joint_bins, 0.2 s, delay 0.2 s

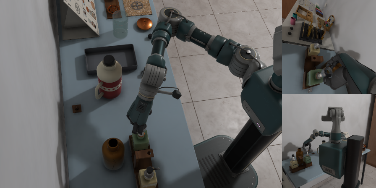R joints 88 63 -78 117 -96 64 -164, 505 -138 210, 0 0 -100, 76 65 0, 28, tips 15 25 124, 24 69 126, 6 67 125, -10 42 56, -22 41 51. Torso joints 634. Base. Camera 805 332 1357, -27 -45 -85, -90 43 6

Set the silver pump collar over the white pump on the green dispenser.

132 131 108 130 121 112 130 36 128 128 128 128 128 128 128 128 128 128 128 128 128 128 128 130 128 128 128
